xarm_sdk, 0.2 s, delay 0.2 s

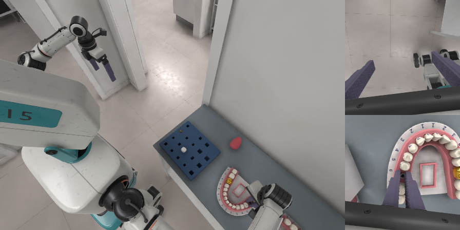R 364 -594 906, 0 0 -100, 40 91 0, 11. L 400 330 1145, 0 0 -100, 0 -100 0, 128. Base. Camera 131 -388 1786, 37 35 -86, 62 -78 -5
right.set_servo_cartesian([364.0, -594.2, 906.0, -179.8, 0.1, 156.1])
right.set_gripper_position(75)
left.set_servo_cartesian([400.1, 330.4, 1144.7, 180.0, 0.0, 0.0])
left.set_gripper_position(850)
base.move(0.0, 0.0, 0.0)

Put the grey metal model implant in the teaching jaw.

right.set_gripper_position(148)
left.set_servo_cartesian([400.5, 330.2, 1144.6, 180.0, 0.0, 0.0])
base.move(-0.2, 0.0, 0.0)
